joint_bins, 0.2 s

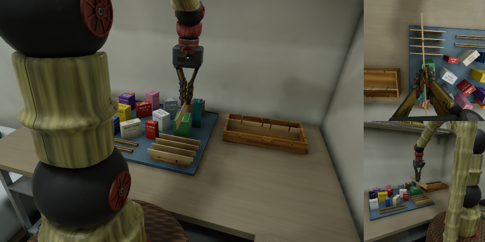R joints 13 4 26 95 1 54 -6, 545 -112 181, 0 1 -100, 12 99 1, 3. Torso joints 142. Base. Camera -209 -159 515, 87 7 -49, 9 -100 1

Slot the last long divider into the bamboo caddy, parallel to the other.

148 140 125 114 127 134 174 0 128 128 128 128
